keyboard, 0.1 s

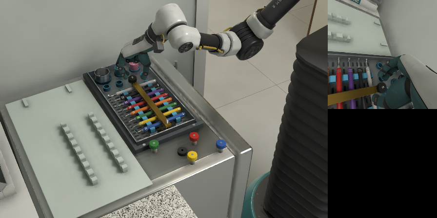R -101 824 1083, -3 100 1, -99 -3 15, 37, tips 15 21 125, 24 73 125, 6 73 125, -9 40 66, -22 39 59. Base. Camera 901, -1 67 75, 100 1 0

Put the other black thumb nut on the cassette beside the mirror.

> d7 s13 q5
